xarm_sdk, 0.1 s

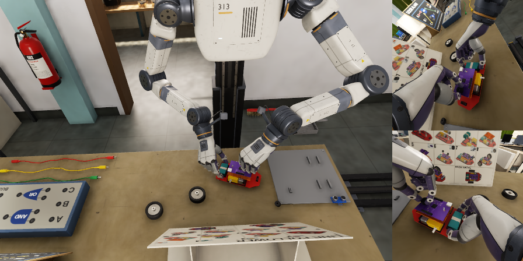R 380 -60 25, 17 51 -84, 96 -27 3, 33, tips 21 15 124, 16 81 125, 6 44 73, -10 40 65, -22 40 58. L 412 32 69, -1 3 -100, -39 92 3, 0, tips 6 -37 124, 24 -57 125, 6 -45 70, -10 -41 62, -22 -40 56. Base. Camera 932 -108 771, -72 -5 -70, -1 100 -7
right.set_servo_cartesian([380.4, -60.2, 24.6, 178.1, -32.4, 75.2])
right.set_gripper_position(292)
right.move_thumb(20.7, 14.6, 123.9)
right.move_index(15.7, 81.5, 124.9)
right.move_middle(6.1, 43.7, 73.2)
right.move_ring(-9.6, 40.0, 65.1)
right.move_little(-21.6, 39.7, 58.5)
left.set_servo_cartesian([412.0, 31.7, 69.2, 178.3, 0.4, -157.3])
left.set_gripper_position(0)
left.move_thumb(6.3, -36.9, 124.0)
left.move_index(24.3, -57.2, 124.9)
left.move_middle(6.4, -44.7, 70.1)
left.move_ring(-9.8, -41.3, 62.2)
left.move_little(-21.5, -40.5, 56.1)
base.move(0.0, 0.0, 0.0)

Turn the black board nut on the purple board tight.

right.set_servo_cartesian([378.5, -60.7, 14.7, 179.3, -31.7, 74.8])
right.set_gripper_position(281)
right.move_thumb(15.1, 15.4, 123.9)
right.move_index(15.4, 79.0, 125.0)
right.move_middle(6.1, 43.7, 72.5)
right.move_ring(-9.6, 40.0, 65.3)
right.move_little(-21.5, 39.7, 58.5)
left.set_servo_cartesian([413.8, 31.1, 68.5, 178.3, 0.3, -157.4])
left.move_thumb(1.8, -37.4, 124.1)
left.move_index(28.3, -58.7, 125.4)
left.move_middle(6.4, -44.7, 70.2)
left.move_ring(-9.9, -41.2, 61.5)
left.move_little(-21.3, -40.5, 56.1)
base.move(0.0, 0.1, 0.0)
